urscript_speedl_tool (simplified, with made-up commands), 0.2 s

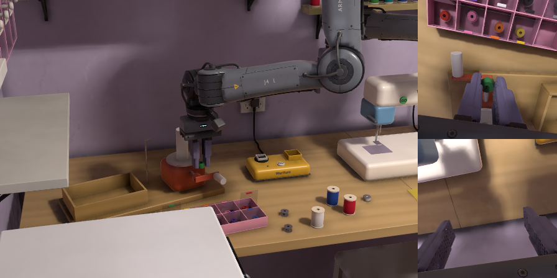R 380 543 1681, 0 100 0, -98 0 -22, 94. L -26 616 1306, 0 100 0, -94 0 -33, 19. Base. Camera 748, 0 39 92, 100 1 0

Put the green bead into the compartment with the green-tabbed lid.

right: speedl(in_tool([0.000, 0.000, 0.000, 0.00, 0.00, 0.00]), a=5)
right: rq_move(0)
left: speedl(in_tool([0.133, 0.206, 0.000, 0.00, 0.00, 0.00]), a=5)
left: rq_move(231)
set_base([0.000, 0.000, 0.00])
